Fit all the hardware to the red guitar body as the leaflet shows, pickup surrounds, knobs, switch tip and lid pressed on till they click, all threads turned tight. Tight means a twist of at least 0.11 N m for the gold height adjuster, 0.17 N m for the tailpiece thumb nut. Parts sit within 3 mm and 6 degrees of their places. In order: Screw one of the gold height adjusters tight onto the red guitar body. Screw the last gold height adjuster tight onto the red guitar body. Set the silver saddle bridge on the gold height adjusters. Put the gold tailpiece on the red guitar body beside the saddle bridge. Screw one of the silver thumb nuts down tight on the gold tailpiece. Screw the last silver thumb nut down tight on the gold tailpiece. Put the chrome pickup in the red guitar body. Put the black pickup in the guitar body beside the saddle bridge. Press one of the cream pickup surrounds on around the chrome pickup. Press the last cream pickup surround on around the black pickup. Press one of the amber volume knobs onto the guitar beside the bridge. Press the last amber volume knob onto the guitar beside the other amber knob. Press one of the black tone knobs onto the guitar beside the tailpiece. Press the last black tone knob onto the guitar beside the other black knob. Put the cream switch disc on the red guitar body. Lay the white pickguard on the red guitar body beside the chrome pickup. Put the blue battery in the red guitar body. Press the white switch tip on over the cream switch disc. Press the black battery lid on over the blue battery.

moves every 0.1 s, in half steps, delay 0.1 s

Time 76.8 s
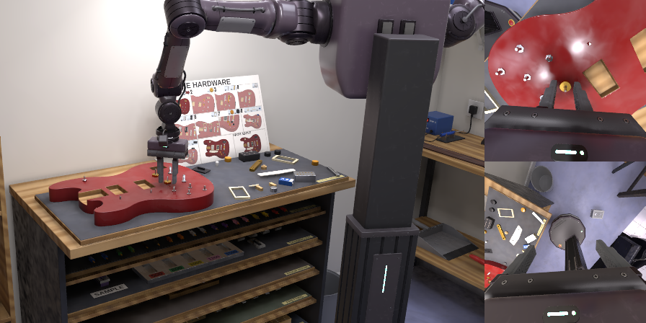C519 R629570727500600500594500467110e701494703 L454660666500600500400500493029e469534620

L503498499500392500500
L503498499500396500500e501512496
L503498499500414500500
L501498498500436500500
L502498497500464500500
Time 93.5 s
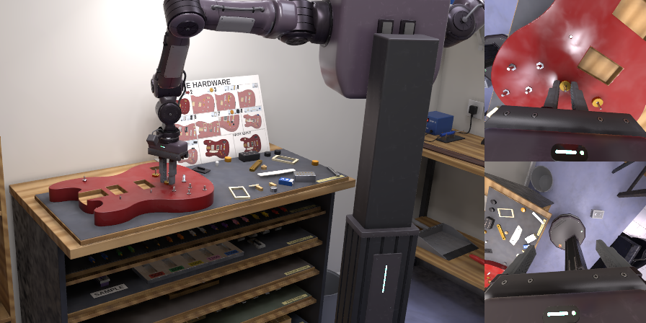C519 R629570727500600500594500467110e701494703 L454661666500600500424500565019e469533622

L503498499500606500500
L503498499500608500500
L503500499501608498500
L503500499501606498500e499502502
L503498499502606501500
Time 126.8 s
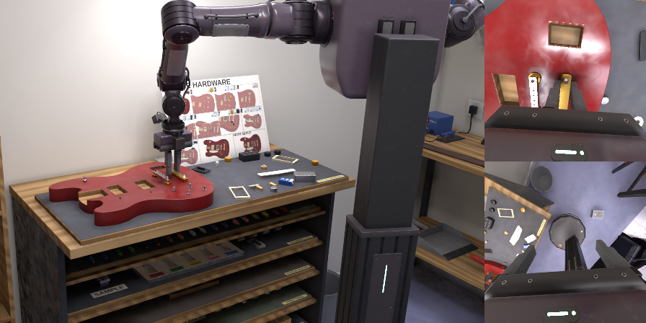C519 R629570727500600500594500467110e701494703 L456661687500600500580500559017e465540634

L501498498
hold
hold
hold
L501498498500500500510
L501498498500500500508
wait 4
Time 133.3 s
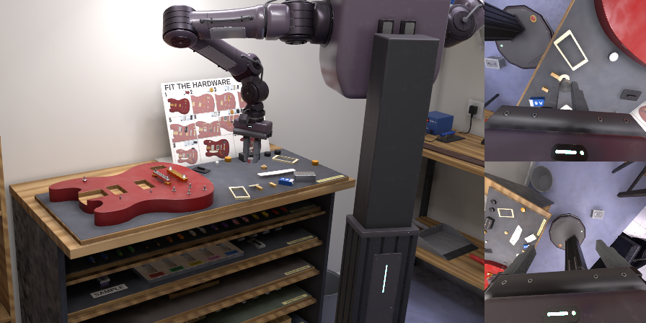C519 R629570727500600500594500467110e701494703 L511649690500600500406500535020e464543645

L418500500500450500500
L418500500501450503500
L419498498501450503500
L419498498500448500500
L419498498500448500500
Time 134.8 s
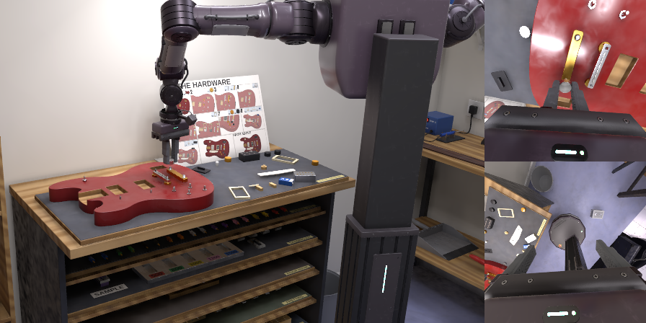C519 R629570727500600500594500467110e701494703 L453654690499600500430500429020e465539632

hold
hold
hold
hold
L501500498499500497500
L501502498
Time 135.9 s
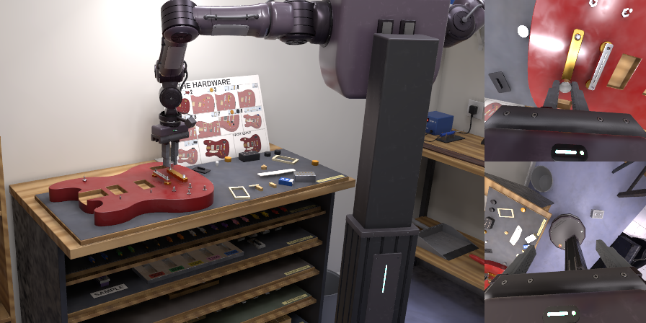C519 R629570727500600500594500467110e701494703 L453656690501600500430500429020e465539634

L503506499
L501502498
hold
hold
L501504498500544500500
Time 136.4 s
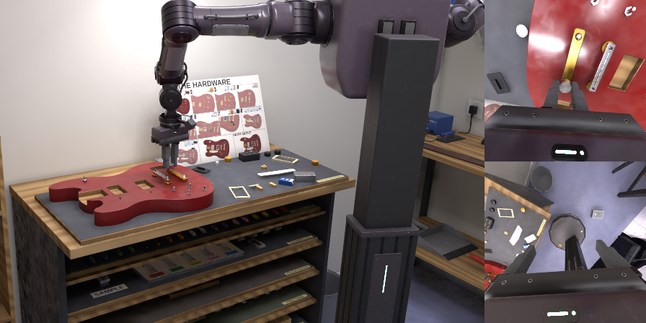C519 R629570727500600500594500467110e701494703 L453657690501600500430500429020e465540635

L501504498500590500500
L502504497500606500500
L501504496500606500500
L499504497500608500500
L499504497500608500500
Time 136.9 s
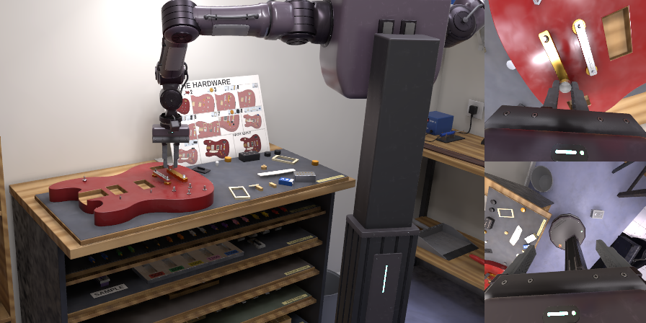C519 R629570727500600500594500467110e701494703 L454657690500600499400500504020e465539635

L499504497500606500500
L498502496500608500500
L497502498500608500500
L497502498500608500500
L497502498502608501500
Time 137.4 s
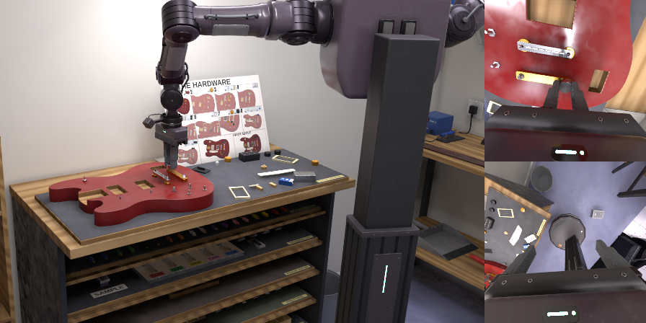C519 R629570727500600500594500467110e701494703 L454657690500600499451501587020e465539635

L496502499502606501500
L496502499502606501500
L496502499502608501500
L496502502502608501500
L496502502502608501500
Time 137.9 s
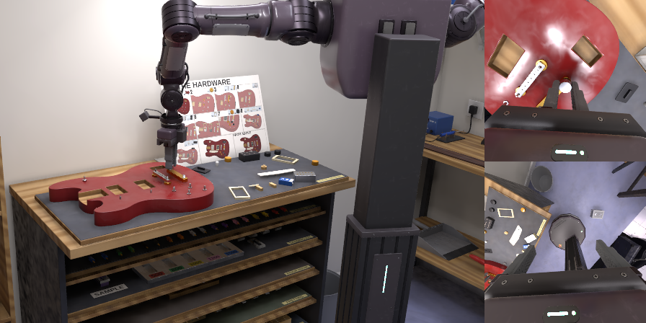C519 R629570727500600500594500467110e701494703 L454657690500600500548500588020e465539635

L496502502502608501500
L496502502502606501500
L498502503502606501500
L498502503503608499500
L498502503503608499500
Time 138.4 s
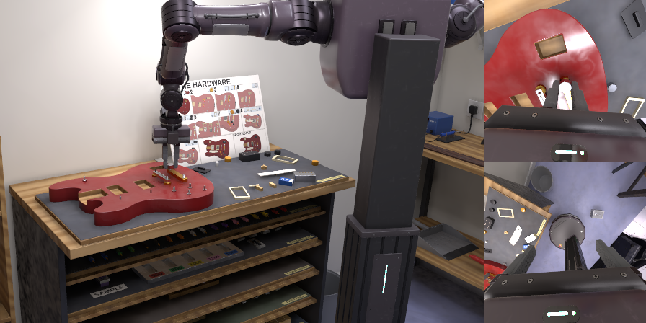C519 R629570727500600500594500467110e701494703 L453657690500600500600500506020e465539634

L499502504502608501500
L501502503502608501500
L501502503503604499500
L501502503501588498500
L502502501500566500510
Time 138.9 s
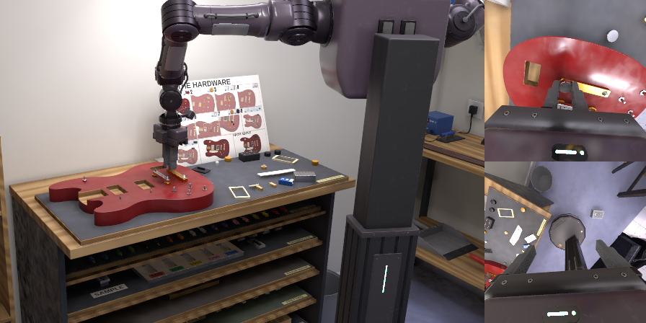C519 R629570727500600500594500467110e701494703 L453657690501600500560500420020e465539635

L502502501502536501500
hold
hold
L503500499500494500500
L503498499500458500500
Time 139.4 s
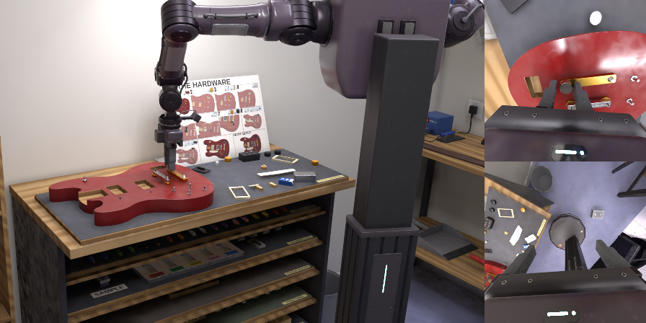C519 R629570727500600500594500467110e701494703 L453658690501600501542500409030e465539635

L504496498500418500500
L504496498500402500500
L501498498500400500500
L501498498500400500500
L503498499500398500500
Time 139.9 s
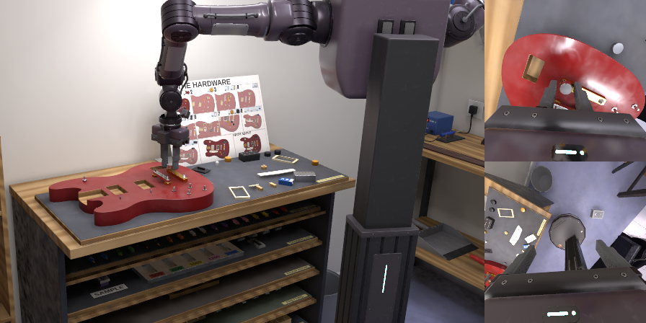C519 R629570727500600500594500467110e701494703 L453657690500600501594500465030e465539635

L503498499499398502500
L504498498499400502500
L502498497500400500500
L501498498502398501500
L501498498500398500500
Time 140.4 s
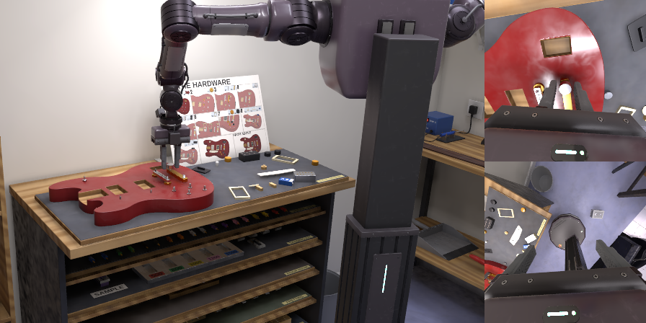C519 R629570727500600500594500467110e701494703 L453657690500600500582500558030e465539635

L502498497500398500500
L503498499500400500500
L503498499500400500500
L502498497499398502500
L502498497499398502500
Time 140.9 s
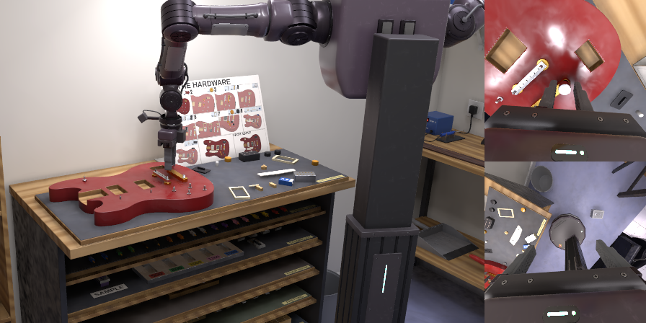C519 R629570727500600500594500467110e701494703 L453657690499600500489500599030e465539635

L504498498500400500500
L503498499500400500500
L503498499500398500500
L503498499500398500500
L502498497500400500500
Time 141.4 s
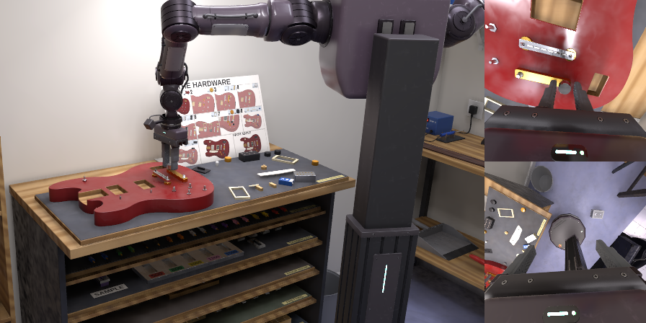C519 R629570727500600500594500467110e701494703 L453657690500600499417501555030e465539635

L502498497500400500500
L503498499500398500500
L503498499500398500500
L504498498500400500500
L501498498500402500500
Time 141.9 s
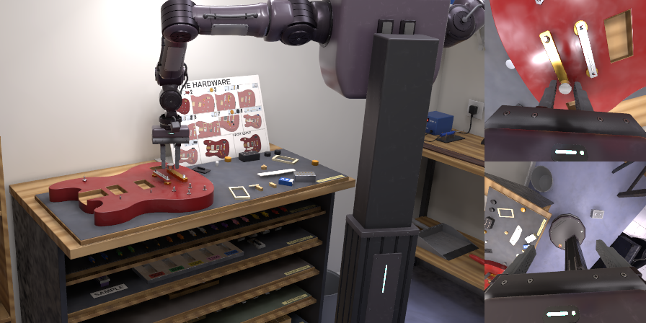C519 R629570727500600500594500467110e701494703 L453657690501600499407501463030e465539635

L501498498500418500500
L504498498500440500500
L504498498499466502500
hold
hold
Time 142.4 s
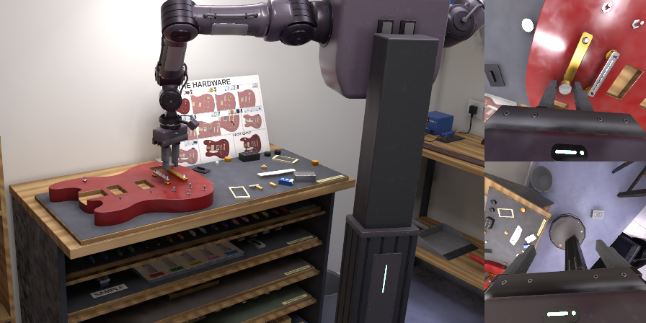C519 R629570727500600500594500467110e701494703 L453657690501600499442500418030e465539635

L503498499501500498469
hold
hold
hold
hold
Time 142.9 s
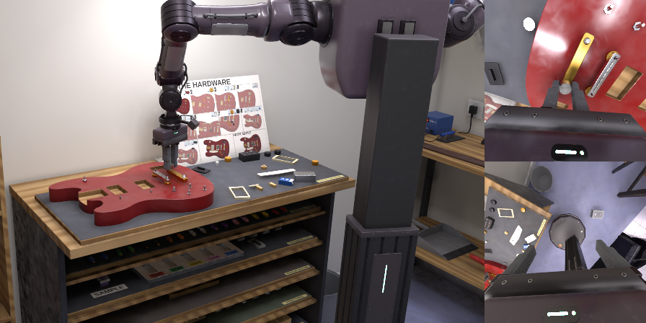C519 R629570727500600500594500467110e701494703 L453657690501600500443500418021e465539635

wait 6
L504498498
hold
hold
L504498498502544501500
L504498498502588501500
L504498498500600500500
L504498498500600500500
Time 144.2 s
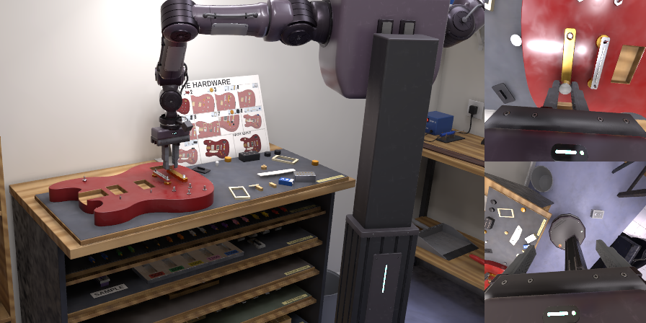C519 R629570727500600500594500467110e701494703 L453657690501600499409500458020e465539635

L504498498500602500500
L504498498500602500500
L504498498500602500500
L504498498500602500500
L504498498500602500500
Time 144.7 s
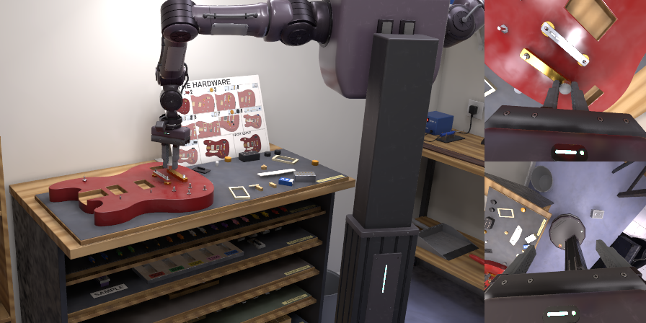C519 R629570727500600500594500467110e701494703 L453657690500600499414500551020e465539635

L504498498500602500500
L504498498500602500500
L504498498500602500500
L504498498500602500500
L504498498500600500500
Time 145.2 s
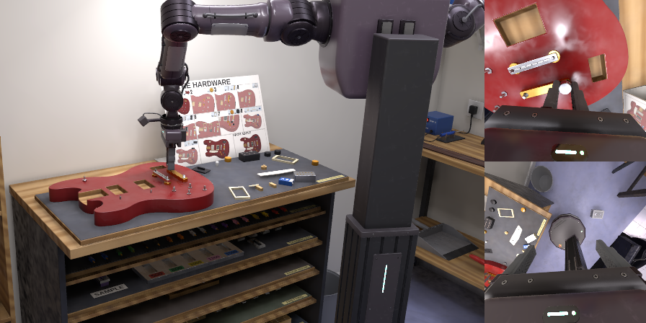C519 R629570727500600500594500467110e701494703 L453658690499600499494500600020e465538635

L504498498501600498500
L504498498501602498500
L504498498500602500500
L504498498500602500500
L503498499500602500500
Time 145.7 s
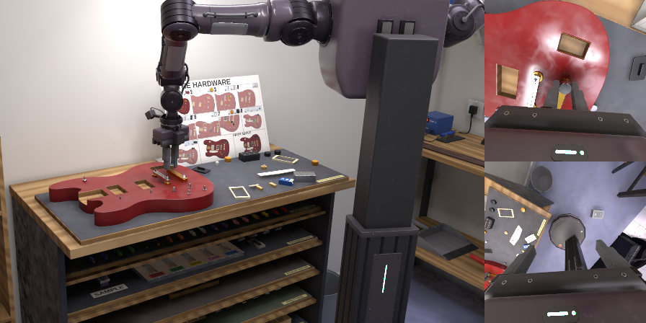C519 R629570727500600500594500467110e701494703 L453658690499600500579500561020e465538635

L503498499500602500500
L504498498500602500500
L504498498500602500500
L504498498500602500500
L504498498500602500500
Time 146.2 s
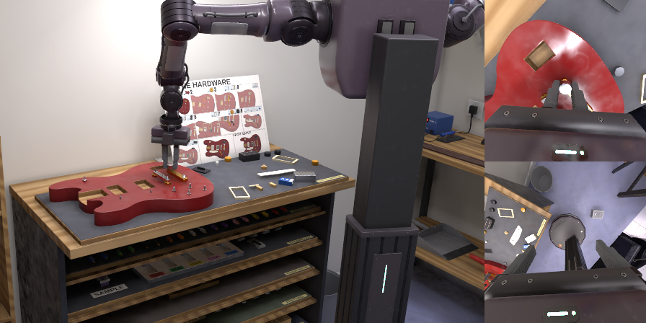C519 R629570727500600500594500467110e701494703 L453658690500600501595500469020e465538635

L504498498500602500500
L504498498500598500500
L504498498500582500500
L504498498500560500510
L504498498500534500500
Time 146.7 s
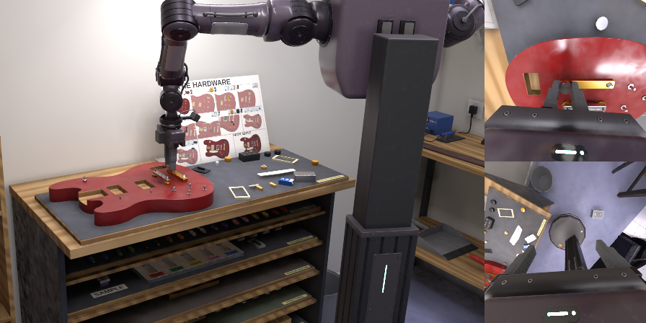C519 R629570727500600500594500467110e701494703 L453658690500600500543500410020e465538635

hold
hold
hold
hold
L500498500500492500500
L500498500500456500500
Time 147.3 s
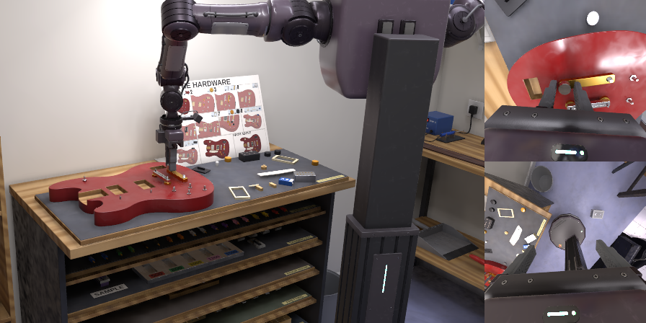C519 R629570727500600500594500467110e701494703 L454658690500600500539500408030e465538635

L503498499500418500500
L504498498500402500500
L504498498500400500500
L501496498500400500500
L501496498502400501500
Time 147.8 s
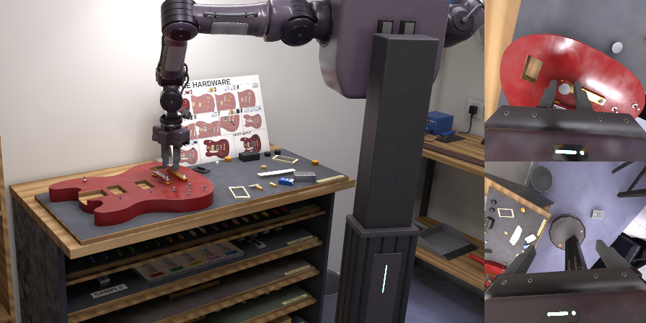C519 R629570727500600500594500467110e701494703 L454658690500600500593500464030e465538635

L501498498502398501500
L501498498500398500500
L501498498500400500500
L504498498500400500500
L504498498500398500500
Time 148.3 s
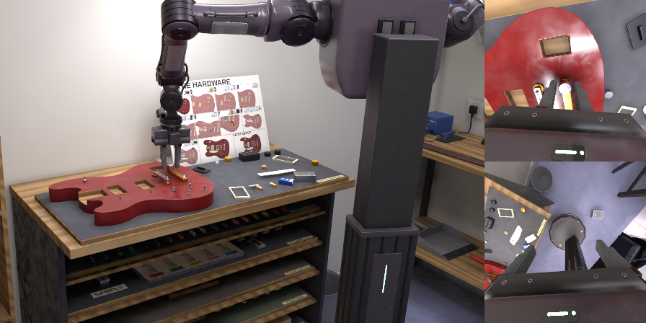C519 R629570727500600500594500467110e701494703 L454658690500600501583500556030e465538635

L501498498500398500500
L501498498500400500500
L502498497500400500500
L504498498500400500500
L503496499500398500500
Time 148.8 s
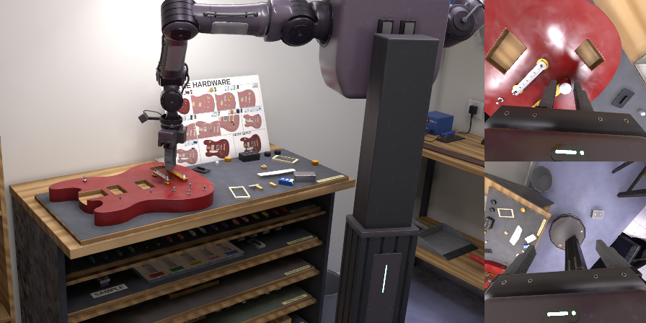C519 R629570727500600500594500467110e701494703 L454658690499600500501500600030e465538635

L501496498498398499500
L501498498498400499500
L504498498500400500500
L504498498499398502500
L504498498499398502500
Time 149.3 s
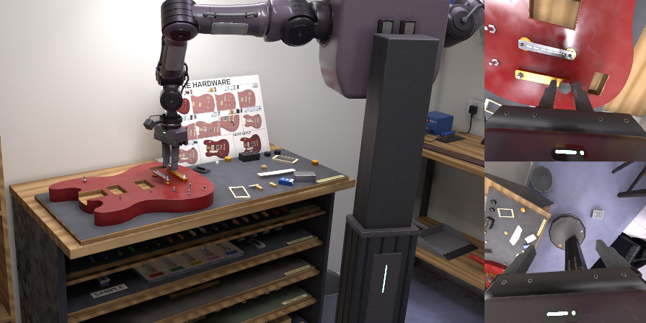C519 R629570727500600500594500467110e701494703 L454657690500600499418500557030e465538636

L503498499500400500500
L501498498500400500500
L503498499500398500500
L504498498500398500500
L503496499500402500500
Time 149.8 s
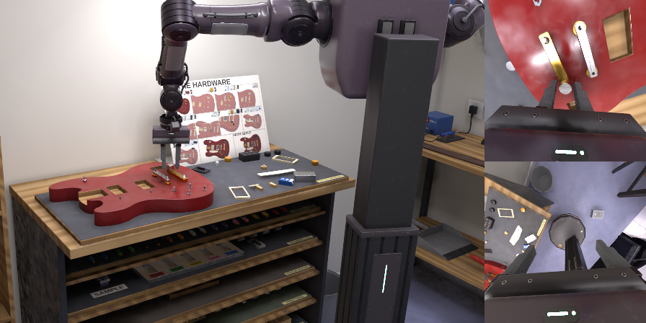C519 R629570727500600500594500467110e701494703 L454657690500600499406500465030e465538636

L501496498500418500500
L501498498502440501500
L502498497502468501500
L504498498500490500500
hold
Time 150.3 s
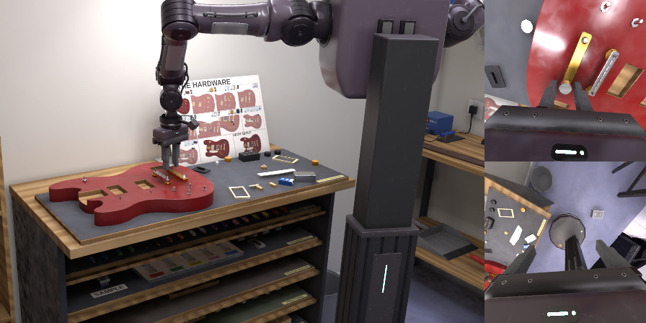C519 R629570727500600500594500467110e701494703 L454657690501600500440500420030e465538636

L503498499500500500469
L501498498
hold
hold
hold
hold
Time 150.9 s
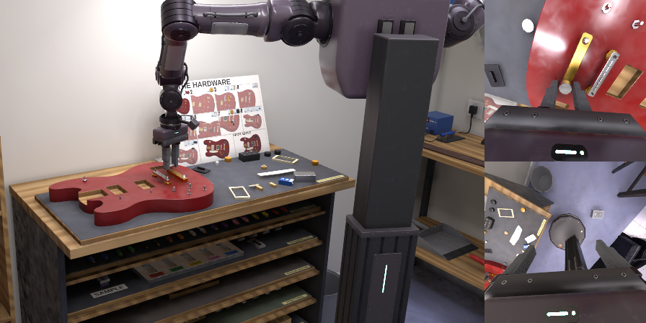C519 R629570727500600500594500467110e701494703 L454657690501600500440500420021e465538636

hold
hold
L503498499500544500500
L503498499500586500500
L503498499500600500500
L503498499500602500500
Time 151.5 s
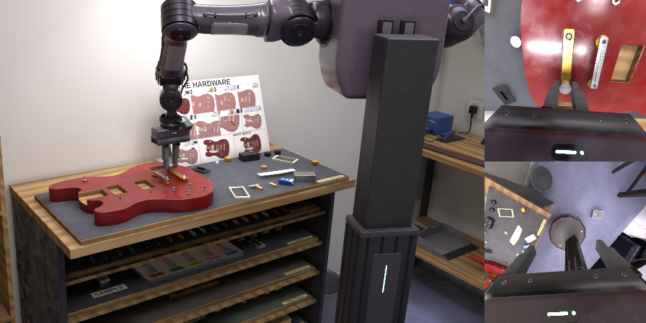C519 R629570727500600500594500467110e701494703 L454657690501600499408500460020e465538636

L503498499500602500500
L503498499500602500500
L503498499501600498500
L504498498501600498500
L504498498500602500500
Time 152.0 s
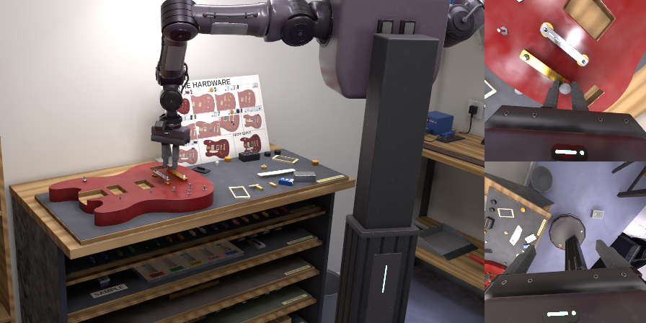C519 R629570727500600500594500467110e701494703 L453657690500600499415500552020e465538636

L506498499500602500500
L506498499501602498500
L506498499501602498500
L506498499500602500500
L506498499500602500500
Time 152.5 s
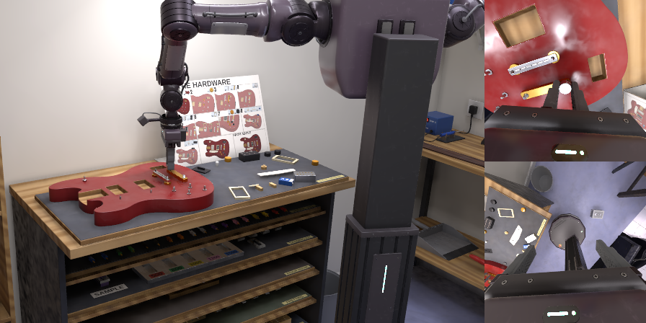C519 R629570727500600500594500467110e701494703 L453657690499600499496501600020e465538636

L506498499501600498500
L506498499501600498500
L504498498500602500500
L504498498500602500500
L504498498500602500500
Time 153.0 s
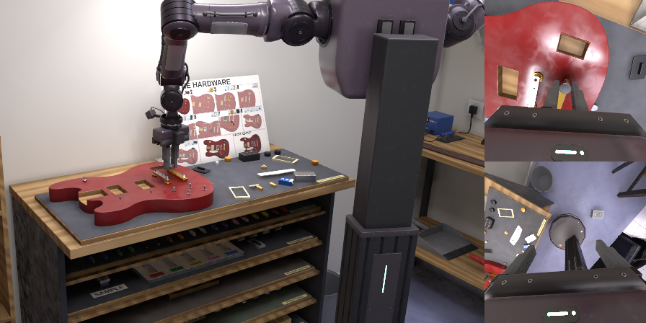C519 R629570727500600500594500467110e701494703 L453657690499600500580501560020e465537636

L504498498500602500500
L504498498500602500500
L504498498500600500500
L504498498500600500500
L504498498500602500500
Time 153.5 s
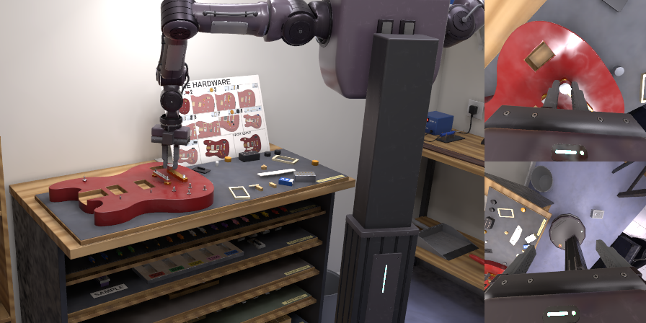C519 R629570727500600500594500467110e701494703 L454657690500600501591501459020e465537636

L504498498500602500500
L504498498500598500500
L504498498500582500500
L504498498500560500510
L504498498500534500500
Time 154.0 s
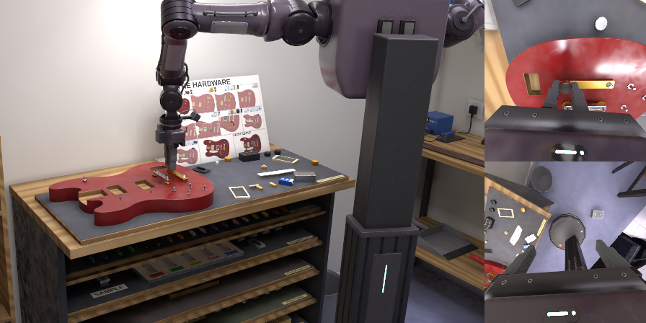C519 R629570727500600500594500467110e701494703 L454657690500600501542500409020e465537636

hold
hold
hold
hold
L499498497500492500500
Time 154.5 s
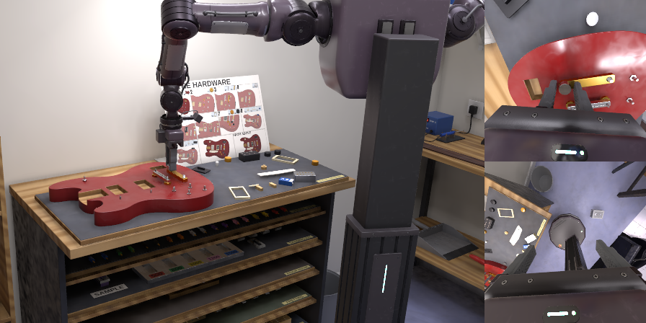C519 R629570727500600500594500467110e701494703 L454657690500600501537500407030e465537636

L499498497500456500500
L501498498500418500500
L501498498500402500500
L501498498500400500500
L503498499500400500500
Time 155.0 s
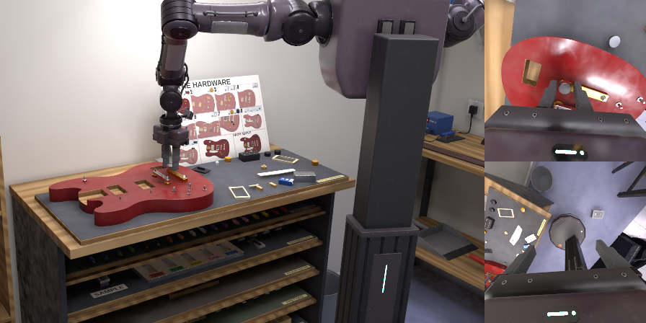C519 R629570727500600500594500467110e701494703 L454658690500600501589500454030e465537636

L503498499500398500500
L504498498500398500500
L502498497499400502500
L501496498499400502500
L503496499500398500500
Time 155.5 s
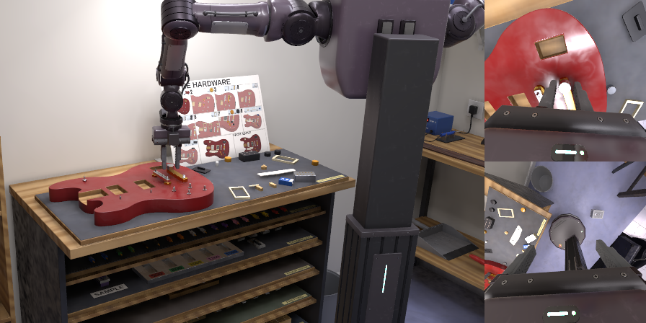C519 R629570727500600500594500467110e701494703 L454657690499600500588500547030e465537636

L501498498500398500500
L501498498500400500500
L504498498500400500500
L504498498500398500500
L502498497499398502500
